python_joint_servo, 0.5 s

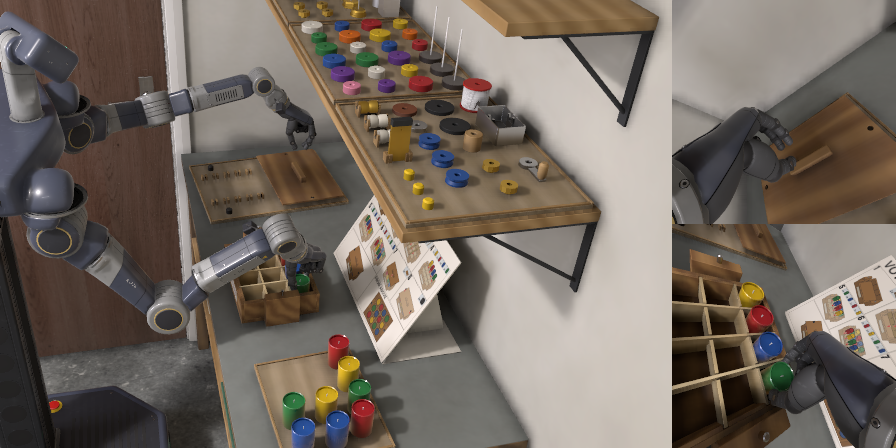R joints 5 45 -1 76 29 -95 -41, 593 -144 895, 0 0 -100, 68 74 0, 26, tips 15 18 124, 15 73 125, 7 45 63, -10 43 56, -22 42 51. L joints 39 81 -61 38 61 -62 -1, 710 421 949, 0 0 -100, -100 -9 0, 16, tips 15 -32 124, 23 -63 125, 6 -62 125, -10 -40 66, -21 -39 60. Torso joints 535. Base. Camera 269 -1533 2026, 23 80 -56, 97 -24 5
right.servo_j([0.082, 0.789, -0.024, 1.332, 0.510, -1.658, -0.724])
right.gripper.move(0.026)
right.move_thumb(0.015, 0.018, 0.124)
right.move_index(0.015, 0.073, 0.125)
right.move_middle(0.007, 0.045, 0.063)
right.move_ring(-0.010, 0.043, 0.056)
right.move_little(-0.022, 0.042, 0.051)
left.servo_j([0.687, 1.407, -1.060, 0.669, 1.068, -1.089, -0.015])
left.gripper.move(0.016)
left.move_thumb(0.015, -0.032, 0.124)
left.move_index(0.023, -0.063, 0.125)
left.move_middle(0.006, -0.062, 0.125)
left.move_ring(-0.010, -0.040, 0.066)
left.move_little(-0.021, -0.039, 0.060)
torso.move(0.535)
base.move(0.000, 0.000, 0.000)

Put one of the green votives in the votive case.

right.servo_j([0.118, 0.850, -0.012, 1.356, 0.533, -1.756, -0.724])
right.gripper.move(0.039)
right.move_thumb(0.015, 0.007, 0.124)
right.move_index(0.015, 0.087, 0.125)
right.move_middle(0.007, 0.044, 0.068)
right.move_ring(-0.010, 0.042, 0.059)
right.move_little(-0.021, 0.041, 0.052)
left.servo_j([0.687, 1.407, -1.060, 0.670, 1.068, -1.090, -0.014])
left.move_index(0.023, -0.063, 0.126)
